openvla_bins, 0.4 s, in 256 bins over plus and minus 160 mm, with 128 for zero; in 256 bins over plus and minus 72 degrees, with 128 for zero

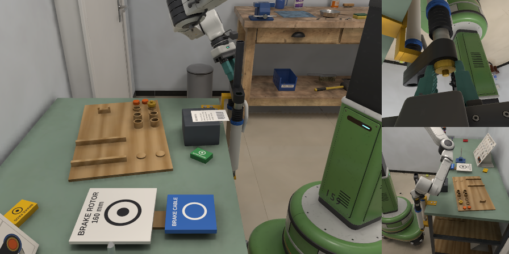R 169 -197 1254, 41 91 5, 69 -35 63, 30. Base. Camera 558, 0 -87 -49

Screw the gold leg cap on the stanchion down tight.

129 128 128 128 200 168 57 128 128 128
